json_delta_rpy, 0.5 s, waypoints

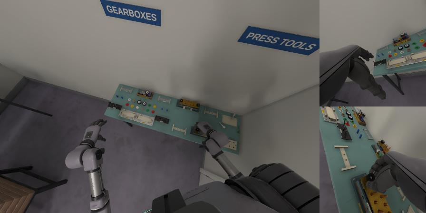R 241 -344 84, -1 1 -100, 100 2 -1, 21, tips 15 29 124, 22 66 125, 5 64 125, -12 42 56, -27 39 52. L 436 276 231, 21 -9 -97, -94 24 -23, 96, tips 15 12 123, 26 -105 124, 5 -106 125, -16 -106 122, -40 -102 103. Base. Camera 212 -19 933, 34 -13 -93, -35 -94 0

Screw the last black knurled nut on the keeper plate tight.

{"right": {"position": {"x": 1.9, "y": 1.1, "z": -0.3}, "rotation": {"roll": -0.4, "pitch": 0.0, "yaw": -64.6}, "grip": 0.06, "thumb": {"thumb_x": 2.3, "thumb_y": 13.1, "thumb_z": -3.6}, "index": {"index_x": 0.0, "index_y": -5.8, "index_z": -1.5}, "middle": {"middle_x": 0.0, "middle_y": -6.1, "middle_z": -2.2}, "ring": {"ring_x": 0.1, "ring_y": 1.0, "ring_z": -0.5}, "little": {"little_x": 0.0, "little_y": 1.0, "little_z": -0.8}}, "left": {"position": {"x": 0.1, "y": 0.2, "z": 0.0}}, "base": {"forward": 0.1, "left": 0.1, "turn_left": 0.0}}
